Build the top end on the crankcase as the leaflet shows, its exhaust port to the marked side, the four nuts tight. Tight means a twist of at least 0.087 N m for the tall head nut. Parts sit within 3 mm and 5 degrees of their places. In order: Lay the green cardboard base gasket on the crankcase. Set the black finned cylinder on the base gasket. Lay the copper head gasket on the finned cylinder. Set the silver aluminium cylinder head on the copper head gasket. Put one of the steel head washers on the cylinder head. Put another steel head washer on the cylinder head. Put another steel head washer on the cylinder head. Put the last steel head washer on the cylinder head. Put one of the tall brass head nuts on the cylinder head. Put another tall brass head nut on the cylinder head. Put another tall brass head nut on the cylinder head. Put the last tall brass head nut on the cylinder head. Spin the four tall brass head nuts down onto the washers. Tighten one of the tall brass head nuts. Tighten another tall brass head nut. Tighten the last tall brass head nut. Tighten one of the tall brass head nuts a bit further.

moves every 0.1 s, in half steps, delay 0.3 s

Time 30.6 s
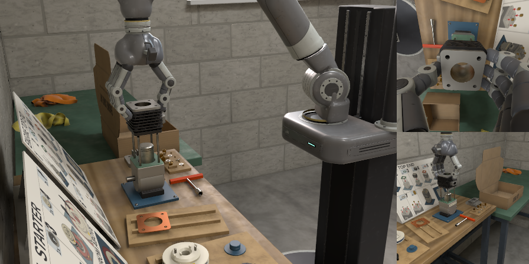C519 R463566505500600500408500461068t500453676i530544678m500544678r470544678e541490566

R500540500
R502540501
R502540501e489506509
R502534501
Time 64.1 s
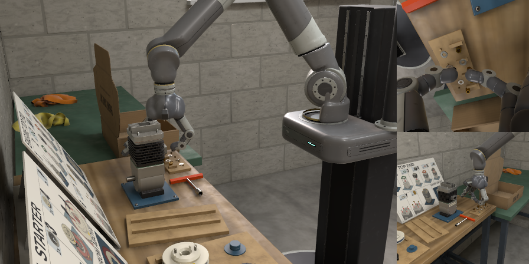C519 R473613549500600500400500498010t500481657i530619662m500514659r470621660e547486582

R500524500i500503497
R502520501
R500512500i500505496e494506506
Ri500505496e498502508
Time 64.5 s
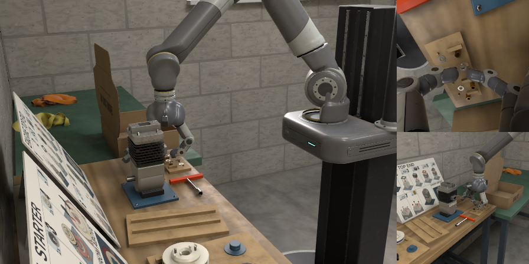C519 R473618548500600500400500499012t500481658i530620661m500517660r470622659e544488582

R500500500
Ri500504496
Ri500502498
hold
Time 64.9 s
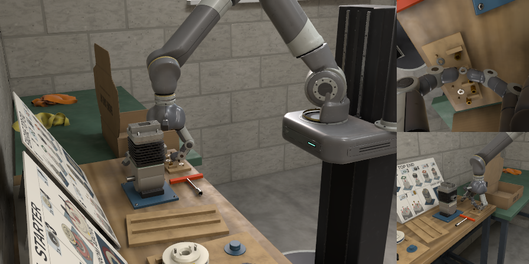C519 R473620548500600500400500499012t500481658i530623659m500517660r470622659e542489583

Rt500505500m500495500r500503498
hold
Rt500505500m500495500
Rt500499500m500499500
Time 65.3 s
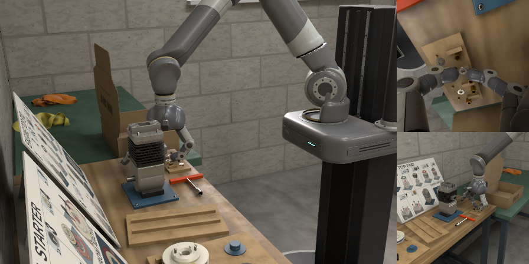C519 R473620548500600500400500499010t500482658i530624657m500516660r470623659e542489583

Rt500501498i500498502m500496497r500498502
Rt500502498i500493506m500494497r500493506
R500500500m500495497
R500496500t500503498i500492506r500492506
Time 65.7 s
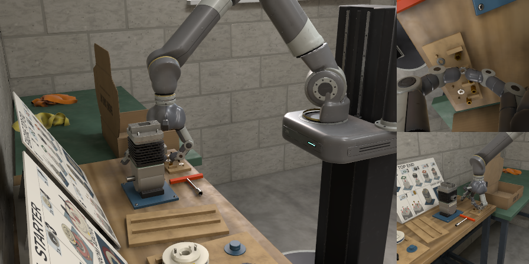C519 R473620548500600500400500499006t500484658i530624657m500513660r470624657e542489583

R500490500i500492506r500492506
R500482500i500492506r500492506
R500476500i500492505r500492505
R500472500i500493504r500492505
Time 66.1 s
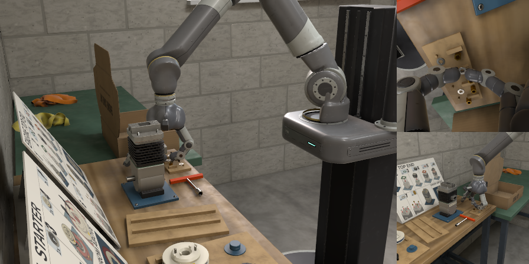C519 R473619548500600500400500499006t500484658i530615665m500513660r470615665e543489583

R500474500
R500480500i500494503r500493504
R500488500
Ri500495503
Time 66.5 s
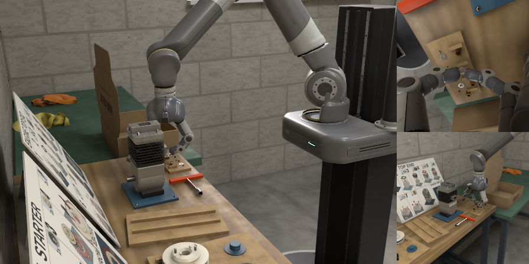C519 R473613548500600500400500499006t500484658i530606671m500513660r470605671e546487582

hold
hold
hold
R501486498500498500500
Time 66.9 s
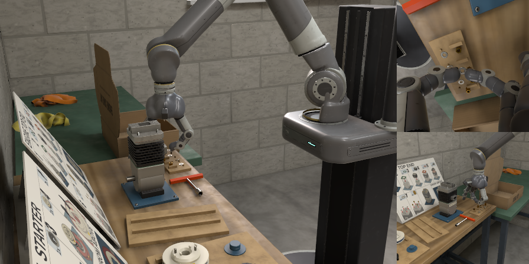C519 R473612548500600500400500499006t500484658i530601673m500513660r470601674e547486582

R501470496502496501500
R501444490504492501500
R500422481504488501500
R499406468504486501500
R497400457504484501500
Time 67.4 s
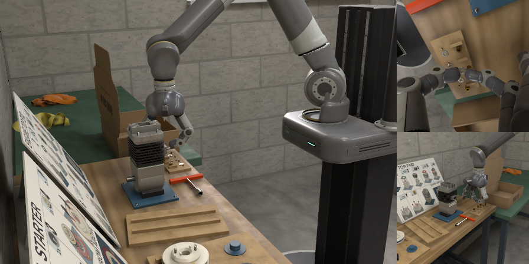C519 R473607548500600501400500497006t500484658i530600674m500513660r470600674e551484581

R497402442506482500500
R497410428506484500500
R497422415506484500500e483506480
R496436406506482500500e469514480
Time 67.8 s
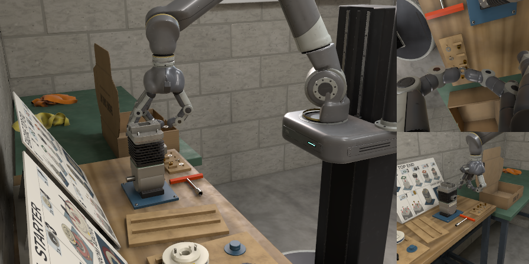C519 R473589541498600503401498487006t500484658i530600674m500513660r470600674e557481578

R494458400504484499500
R497482396504484499500
R497506409504484499500
R497522428504488501500
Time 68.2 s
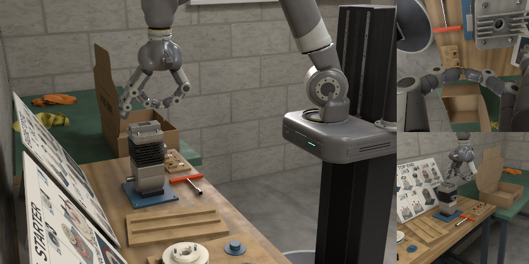C519 R472569521496600508404498472006t500484658i530600674m500513660r470600674e553483571

R497528455502492501500
R498524479502494501500
R498514493
R501504498
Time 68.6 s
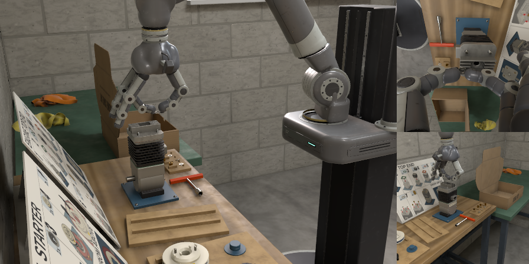C519 R472571502496599511407500462006t500484658i530600674m500513660r470600674e544488563

hold
hold
R499504502
R499508502
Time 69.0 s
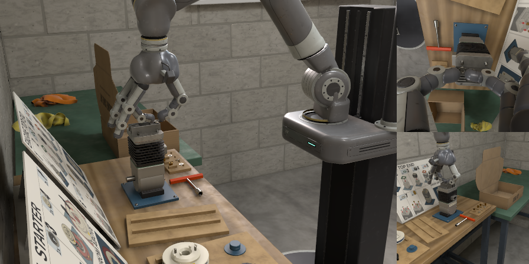C519 R472574501495599511408500461006t500484658i530600674m500513660r470600674e543489563

R500512500
R500516500502500501500
R500520500
R500518500
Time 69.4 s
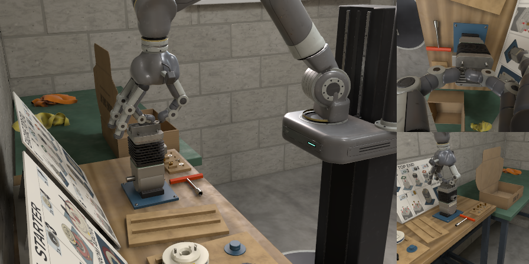C519 R472575501495599511408500461006t500484658i530600674m500513660r470600674e543489563

R500514500
R500508500
R500504500
R500502500
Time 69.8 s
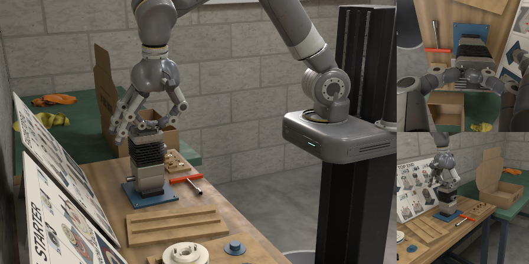C519 R472579501495599512408500461006t500484658i530600674m500513660r470600674e542490562

R500502500
hold
hold
hold
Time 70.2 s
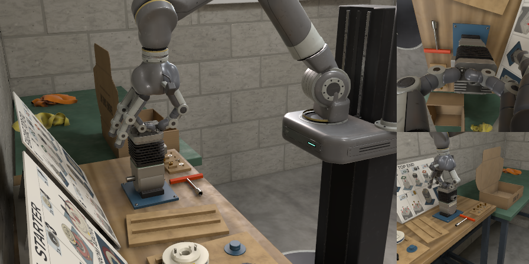C519 R471580501495599512408500461006t500484658i530600674m500513660r470600674e541490562

Rt500502499m500497499
Rt500499500m500499500
Rt500498500m500502500
Rt500497500m500503500
Rt500498500i500507496m500504500r500507496
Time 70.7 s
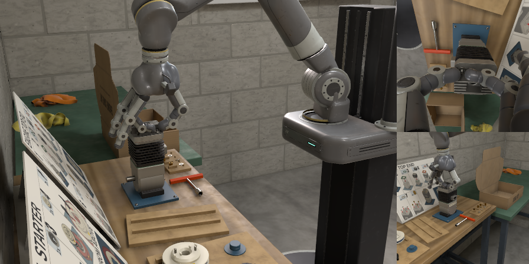C519 R471580501495599512408500461006t500483658i530600674m500513660r470600674e542490562

Ri500516490r500515491
Ri500515490r500515490
hold
Ri500504497r500504497
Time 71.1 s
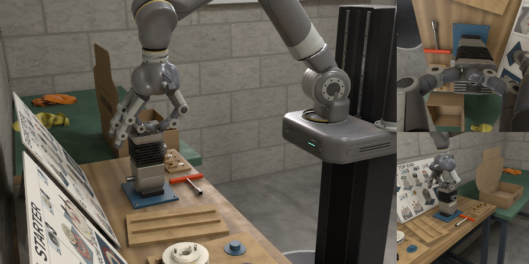C519 R471580501495599512408500461012t500481658i530607670m500516660r470607670e542490562

hold
R500496500
R500492500
R500482506i500503498r500503498
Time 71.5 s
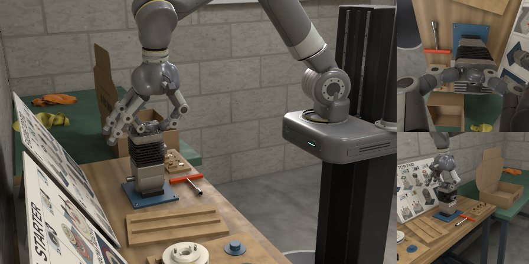C519 R471580501495599512408500461012t500481658i530616664m500517660r470617663e542490562

R502468515i500505496r500505496
R506456535i500506495r500505496
R509452559r500503497
R510458581i500503497r500504496
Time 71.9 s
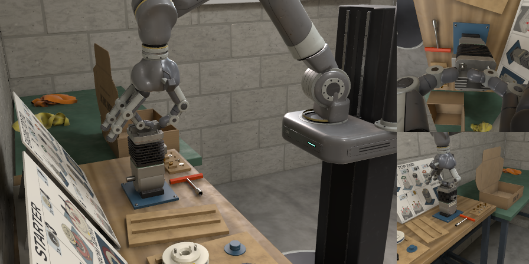C519 R472576502495599512408500461013t500481658i530619661m500517660r470621661e544489563

R513472598e558470541
R515492607501498498500r500505496
R514512609499496497500i500501499r500503497
R512536600494490492500r500504496
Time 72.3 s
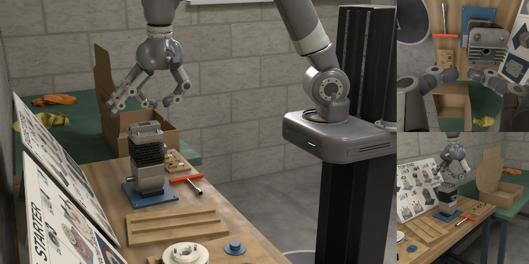C519 R474567519494599512408499461013t500481658i530623657m500517660r470621661e555482570

R511558592486480485500r500501499
R504576581477468480500r500501499
R502588566467456477500
R501598549459450477500e429536578
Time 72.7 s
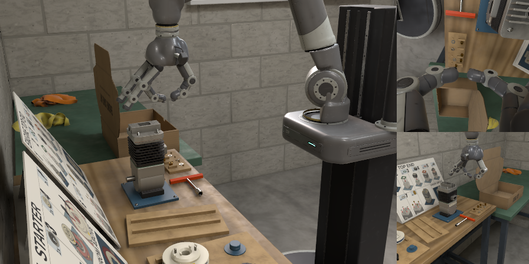C519 R477575542499600505412502452013t500481658i530624657m500517660r470624657e564479577

R499602535454450479500e416552587
R500600527455454484500e415562576
R499592516457458489500e421570572
R499576510464466493500
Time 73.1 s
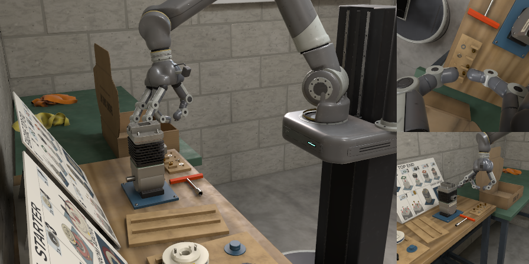C519 R478596553519596479436496423013t500481658i530624657m500517660r470624657e550486592

R500552508474480496500
R501528503485490500500
R500510500496496501500
hold
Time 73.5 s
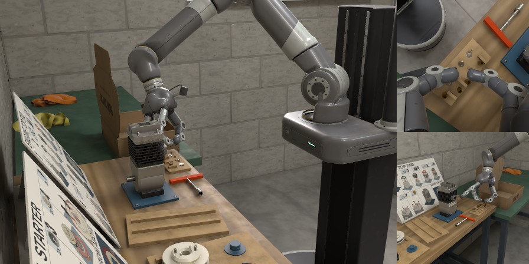C519 R478613555534586461456477413013t500481658i530624657m500517660r470624657e535501606

hold
hold
R503504497
R504510493501500503500
R505518491501500504500
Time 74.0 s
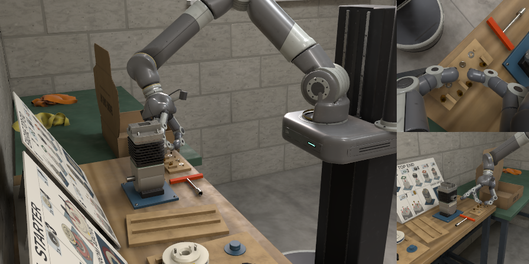C519 R478614555534585460458475413013t500481658i530624657m500517660r470624657e534502607

R508524488503502505500
R510524488
R507520490501500503500
R504514495
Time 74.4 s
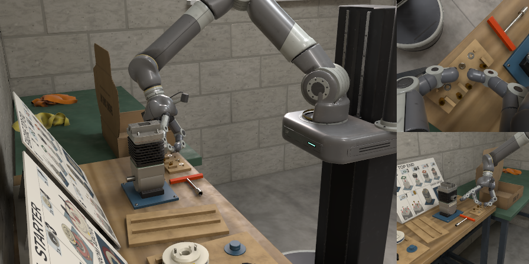C519 R479617554532586460458475413013t500481658i530624657m500517660r470624657e534502607

R503506499499500502500
hold
R501504498
hold
